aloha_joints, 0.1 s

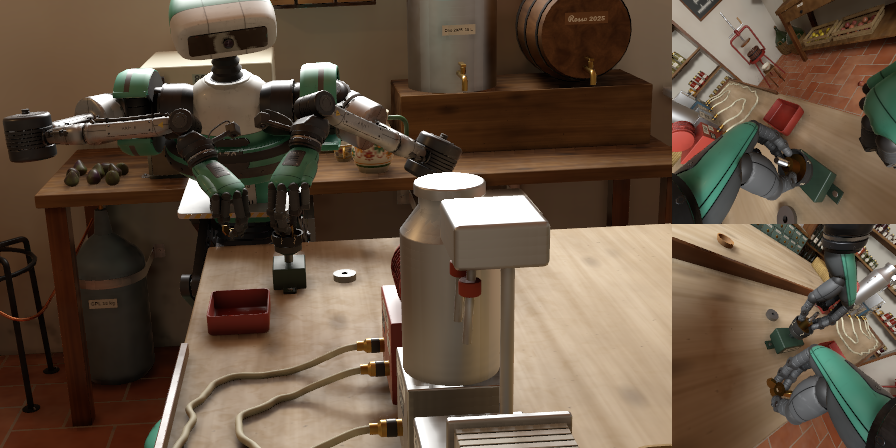R joints 105 35 -85 121 69 -66 44, 442 49 73, -1 0 -100, 68 73 -1, 13, tips 15 29 124, 24 58 126, 7 57 125, -10 43 56, -22 42 51. L joints 73 52 -42 117 63 -86 30, 542 167 113, 0 0 -100, -94 35 0, 22, tips 15 -29 124, 23 -65 125, 6 -65 125, -10 -41 66, -21 -39 60. Torso joints 153. Base. Camera 2283 372 640, -95 -6 -29, -6 100 -4
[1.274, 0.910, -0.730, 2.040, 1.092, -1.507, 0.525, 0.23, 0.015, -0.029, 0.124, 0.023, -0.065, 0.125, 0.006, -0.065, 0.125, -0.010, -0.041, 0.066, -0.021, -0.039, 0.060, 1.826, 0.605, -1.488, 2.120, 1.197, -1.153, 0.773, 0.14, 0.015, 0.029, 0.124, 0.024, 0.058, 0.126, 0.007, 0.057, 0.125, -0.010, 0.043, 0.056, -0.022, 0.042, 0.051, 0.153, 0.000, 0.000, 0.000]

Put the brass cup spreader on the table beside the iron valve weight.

[1.269, 0.914, -0.730, 2.040, 1.091, -1.500, 0.523, 0.15, 0.015, -0.032, 0.124, 0.023, -0.061, 0.125, 0.006, -0.060, 0.125, -0.010, -0.041, 0.065, -0.021, -0.039, 0.059, 1.826, 0.605, -1.488, 2.120, 1.197, -1.154, 0.773, 0.00, 0.017, 0.036, 0.123, 0.023, 0.051, 0.124, 0.007, 0.057, 0.125, -0.010, 0.043, 0.056, -0.021, 0.041, 0.052, 0.153, 0.000, 0.000, 0.000]
